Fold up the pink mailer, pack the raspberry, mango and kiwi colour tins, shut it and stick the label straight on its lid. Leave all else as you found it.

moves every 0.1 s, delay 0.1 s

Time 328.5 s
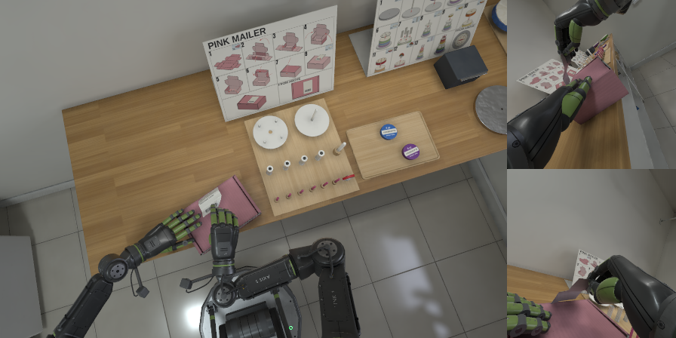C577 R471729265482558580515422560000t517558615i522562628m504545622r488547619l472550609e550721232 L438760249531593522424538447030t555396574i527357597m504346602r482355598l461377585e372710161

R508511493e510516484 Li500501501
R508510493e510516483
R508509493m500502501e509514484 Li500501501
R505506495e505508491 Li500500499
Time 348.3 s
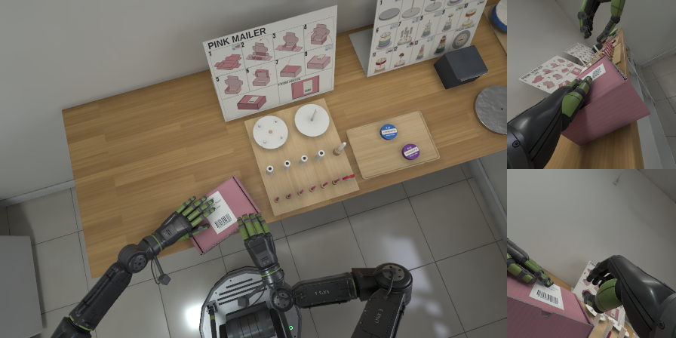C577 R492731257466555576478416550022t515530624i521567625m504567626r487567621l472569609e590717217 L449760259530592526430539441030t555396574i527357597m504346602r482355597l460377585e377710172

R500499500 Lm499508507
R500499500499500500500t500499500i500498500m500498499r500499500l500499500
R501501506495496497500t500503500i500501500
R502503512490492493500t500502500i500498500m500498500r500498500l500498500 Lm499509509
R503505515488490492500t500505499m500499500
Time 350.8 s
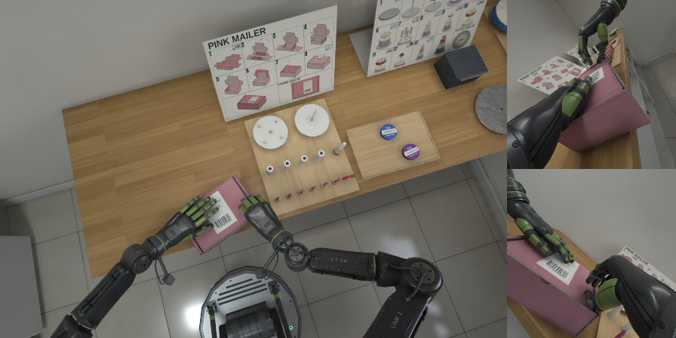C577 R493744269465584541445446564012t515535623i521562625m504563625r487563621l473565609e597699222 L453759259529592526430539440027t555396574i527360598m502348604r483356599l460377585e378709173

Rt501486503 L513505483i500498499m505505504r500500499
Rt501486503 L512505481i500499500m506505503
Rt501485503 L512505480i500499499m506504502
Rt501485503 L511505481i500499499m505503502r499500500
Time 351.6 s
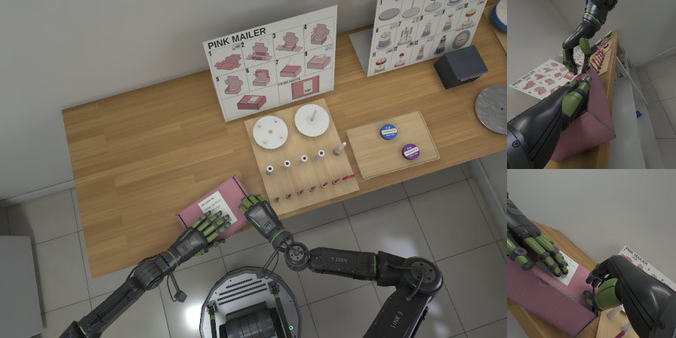C577 R494744269465584541445446564014t516534624i521562625m504563625r487563621l473565609e597699222 L461760247528593525429538440029t555396574i527356597m507348601r482354597l460377585e377712169

Rt500482503 L484503491i499502502m499503503r500500499
L484502497i499503503m498504505r500501500e492487498
Rt500481503 L485502505i499502502r500502502
L485502512i500500499m498504506
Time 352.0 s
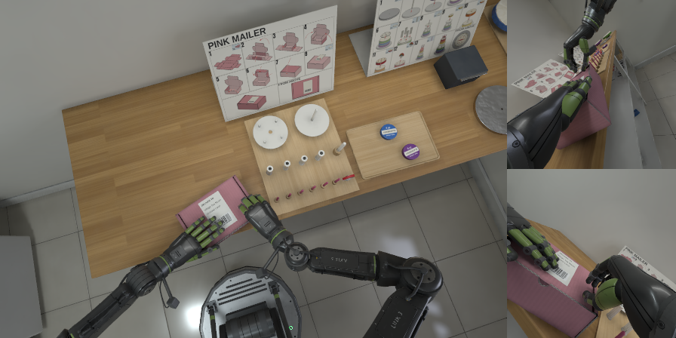C577 R493743269465584541445446564014t516533624i521562625m504563625r487563621l473565609e597699222 L455760243528593524429537441029t555396574i527356597m507347600r482354596l460377585e373708165

L486502515i499500500m497504506r500502503
Rt500480502 L487502516498499501500m496505506
L487503517m496505506
L487503516i500501501m496505507
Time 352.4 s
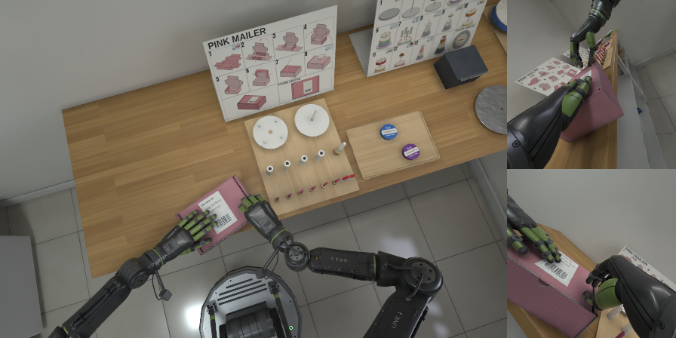C577 R493743269465584541445446564014t515533624i521562625m504563625r487563621l473565609e597699222 L450760250529593524429538441030t555396574i526356596m506347601r483354597l460377585e373706168

Rt499480502 L490503510r499503503
Lm496505506
Rt499479502 Li500501501m496504505
Lm496505505r499503503
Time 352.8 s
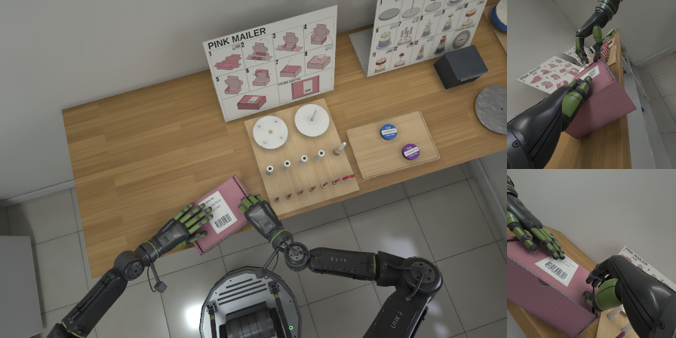C577 R493743269465584541445446564015t515533624i521562625m504563625r487563621l473565609e597699222 L447760254529593525429538441030t555396574i527356597m505346602r483355597l460377585e374706169

R500507499499501499500
R499507500499503499500 L495504506498501502500
R498507502499505499500 L493504513498504502500r498503504
R497508504499506499500 L492505517497505501500m498506506
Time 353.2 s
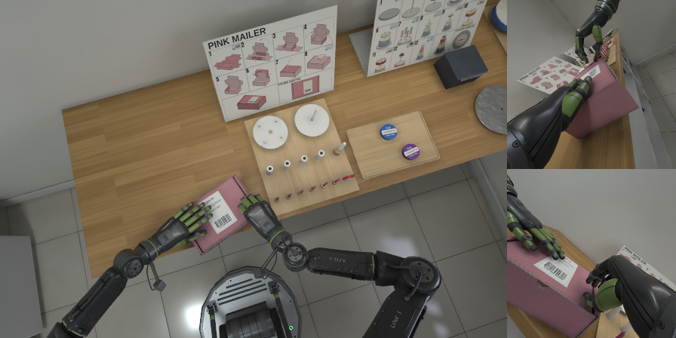C577 R493743269467584542448446566018t515530624i521562625m504563625r487563621l473565609e596700223 L446760256529593524426538444030t555396574i527356596m504346601r483355597l460377585e375708170

R497508505499507499500t500482502 L493505518497505501500i500501501
R497509507499507500500t500485502 L493505518497506502500r499503503
R496510508499507500500t501487502 L492505519498506502500r499502502
R495512509500507499500t501490502 L492505519498505502500
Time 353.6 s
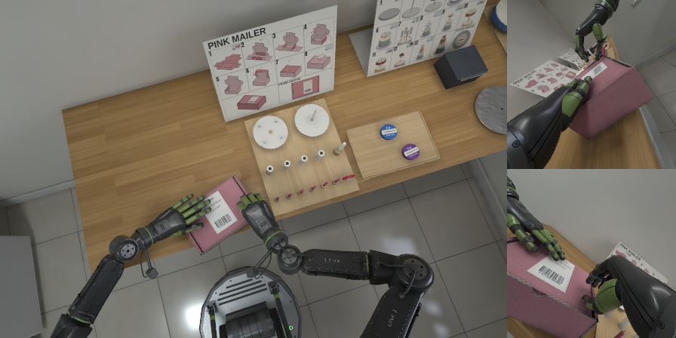C577 R492742271470585544453447571022t514525625i521562625m504563625r487563621l473565609e594701224 L444759262532592521422538451030t555396574i527357597m504347602r482355598l460377585e379710174

R495511508500507499500t501490502 L492506519497505502500i500501501
R496511507500508500500t501491502 L493505519497506502500
R497510507500507500500 L494505518497505503500i500501502
R498510505t501490502 L496505511497503503500i499501502
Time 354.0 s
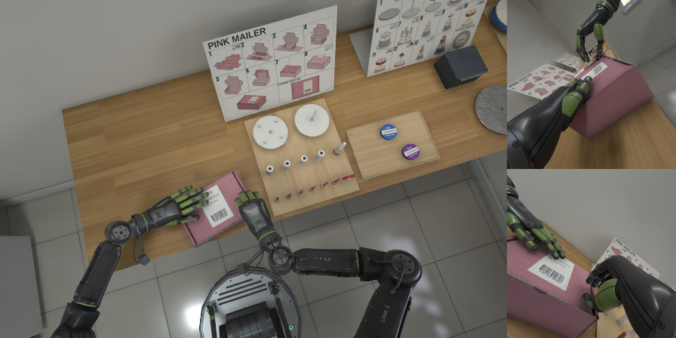C577 R490743273475585547461447575018t515530625i521562625m504563625r487563621l473565609e589705226 L441759269534592518418539458030t555396574i527357597m504346601r482355598l460377585e385712181

R499509503500502500500t501490502 L498505505r500502503
Li499500501m498506507
L499505501i499501501r500501501
R500508503 L499504501i499503503r500502502
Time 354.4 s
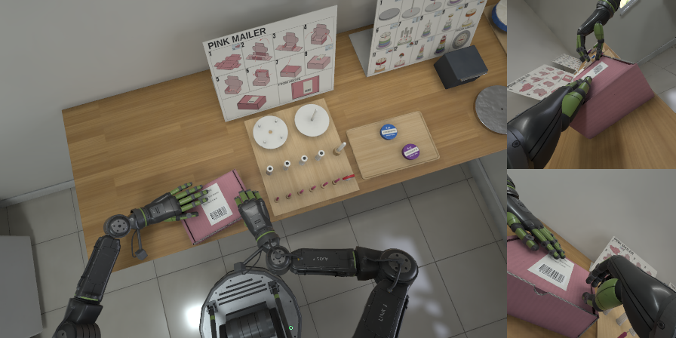C577 R490743274476584548462446576017t515530625i521562625m504563625r487563621l473565609e587706227 L441759271534592517417538460030t555396574i527356597m504346602r482355598l460377585e388712185

R500498503t501490501 L499495501i499504505e495491502
R500486502t501489501i500501500m500501500r500501500l500502500 L499485500i500500499r500501500e491486502
R502478500 L497477498i500498497m498505505r501500499e489484499
R505476497t499501499i500504500m500503500r500504500l500503500 L494470493m500500499r500497496e487484495
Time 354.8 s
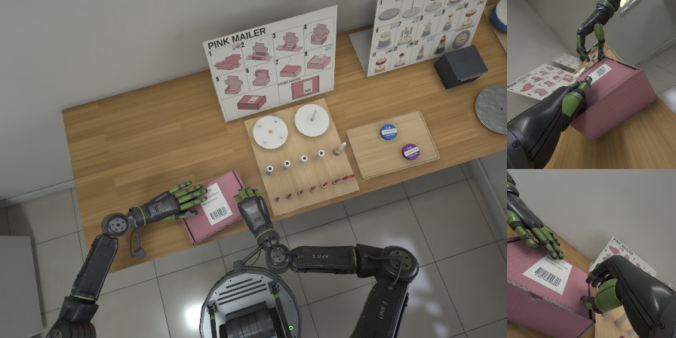C577 R490740275476585547462447576027t516521626i521563625m504563625r487563621l473566609e587705228 L440755272533593516416536459026t555396574i526359600m502352608r482360603l460377585e386709185

R507479495t499506498r500503500 L489467485i500498498m502495495e482484489
R509483495t499504498i500505500m500505500r500505500l500504500 L485468480500500500500m502494494r500496495e480485485
R510485496t500501499 L482469479e480485482
R510486497t500497500i500504500m500505500r500505500l500505500 L481468480
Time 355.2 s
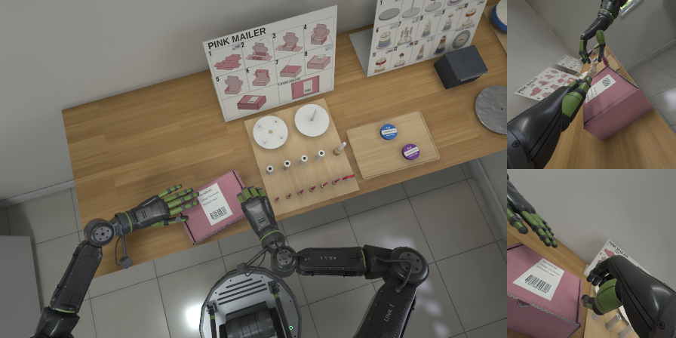C577 R494731274476585548463447576027t515525624i521568625m504568625r487568621l472570609e591700227 L435742265532593516416536459029t555396574i526356597m504347603r483359603l460377585e378702180

R510487497 L481468480
R511487497t500495500i500505500m500505500r500504500l500505500 L482469480
R511488497 L489480486
R511488496t500495500i500505500m500504500r500504500l500505500
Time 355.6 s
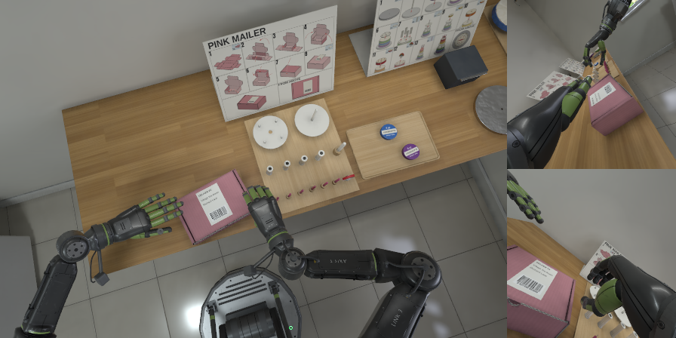C577 R499725273476585548463447576038t515520624i521573625m504574625r487574621l472576609e596695224 L427728256532593516416536459030t555396574i526356597m504347602r483359602l460377585e370695170

R511487497m500503500 L500499499
R511487498t500495500i500504500m500505500r500505500l500505500
R510487497i500503500
R511487496t500496500i500504500m500504500r500505500l500504500
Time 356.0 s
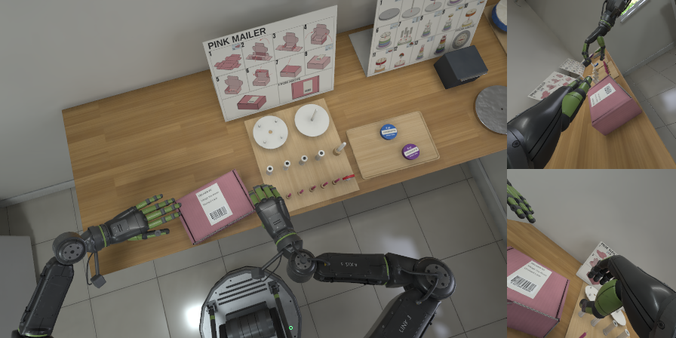C577 R503720272476585548463447576048t515515624i521578625m504579625r487579621l472581609e601691221 L427728257532593516416536459030t555396574i526356597m504347602r483359602l460377585e370695170

R511487496t500497500i500504500m500503500l500503500
R511487496t500496500i500504500m500504500r500504500l500504500
R510487496t500496500i500504500m500504500r500504500l500503500
R510488497
